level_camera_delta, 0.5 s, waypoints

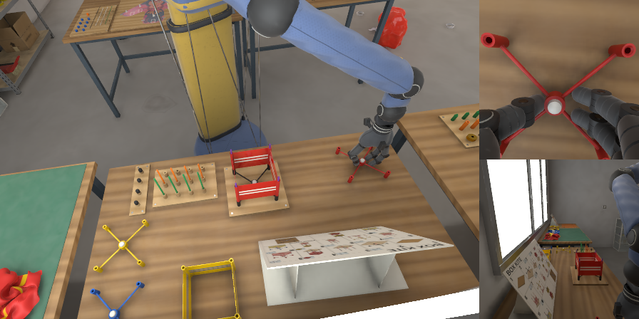R 431 835 594, 0 100 -1, 99 0 12, 32, tips 0 -28 177, 15 25 179, -15 27 178. Base. Camera 869, -5 80 60, 100 7 0

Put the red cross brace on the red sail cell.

R428434486500499500483t500513495i500490497m500490497 B500500500
